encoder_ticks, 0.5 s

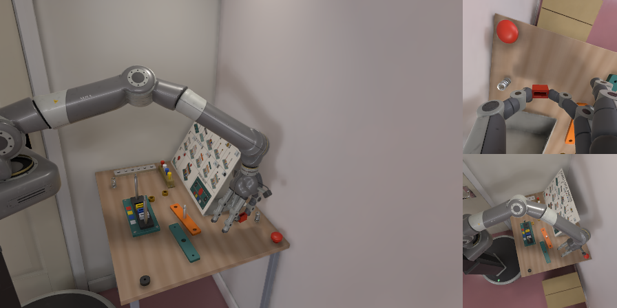R joints 22 70 -49 64 28 79 105, 546 -501 864, -1 2 -100, -95 30 2, 27, tips 0 -26 176, 30 102 173, 0 25 177, -30 103 173. Torso joints 789. Base. Camera -228 -884 1543, 77 45 -46, 54 -84 9
2303,2850,1494,2772,2367,2949,3247,27,0,-26,176,30,102,173,0,25,177,-30,103,173,789,0,0,2048

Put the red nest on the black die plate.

2243,2660,1587,3068,2348,2757,2842,12,0,-15,172,30,98,175,0,9,172,-30,98,175,789,0,0,2048
